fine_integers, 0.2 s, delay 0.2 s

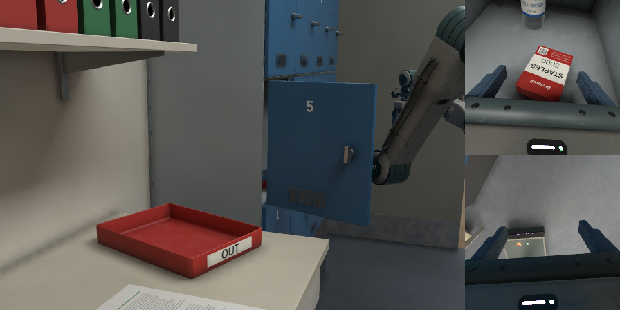R 724 -240 986, 0 0 -100, 0 -100 0, 110. L 768 398 850, 58 68 -46, 76 -65 0, 110. Camera -742 1209 1256, 89 -41 -19, -42 -91 0
72445,-23961,98646,31400,7,-28,11000,76843,39847,85012,-21425,-9913,-13085,10973

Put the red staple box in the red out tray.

72431,-24010,98627,31399,4,-19,11000,77007,40220,83067,-21516,-9797,-13126,10973
